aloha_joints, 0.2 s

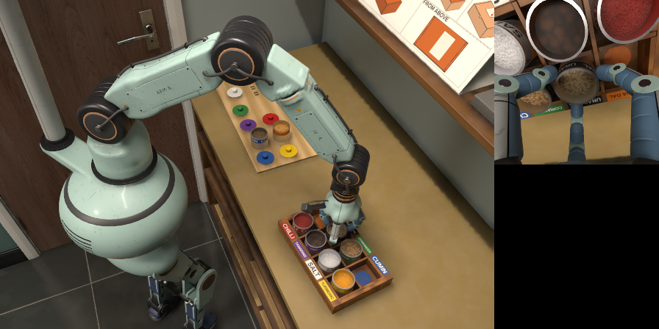R joints 67 51 91 5 37 -88, 205 -511 62, -1 1 -100, 96 28 -1, 52, tips 0 -34 146, 30 17 146, -29 17 146. Torso joints 322. Base. Camera -448 -759 1090, 51 42 -75, 60 -80 -4
[1.172, 0.887, 1.592, 0.093, 0.651, -1.531, 0.37, 0.000, -0.034, 0.146, 0.030, 0.017, 0.146, -0.029, 0.017, 0.146, 0.322, 0.000, 0.000, 0.000]

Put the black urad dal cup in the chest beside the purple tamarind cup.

[1.172, 0.885, 1.592, 0.093, 0.652, -1.531, 0.41, 0.000, -0.037, 0.146, 0.032, 0.018, 0.146, -0.031, 0.019, 0.146, 0.322, 0.000, 0.000, 0.000]
